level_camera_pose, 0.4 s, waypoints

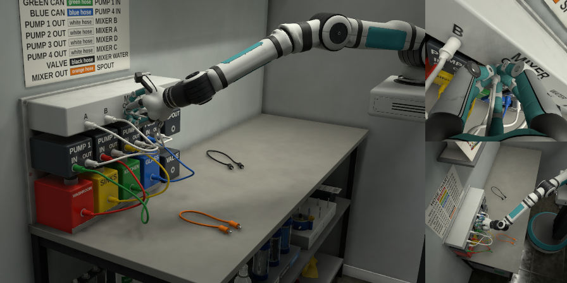R -224 342 1391, -78 40 48, 60 28 75, 11, tips 0 -12 146, 12 -3 145, 8 11 146, -7 14 146, -14 -4 145. Base. Camera 641, 1 29 96, 100 -3 0
R444585598422540548560528575011t500500500i500500500m500500500r500500500l500500500 B500500500

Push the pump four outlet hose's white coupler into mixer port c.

R442585599421540547560528575021t500525482i467510472m480472472r520469471l533510473
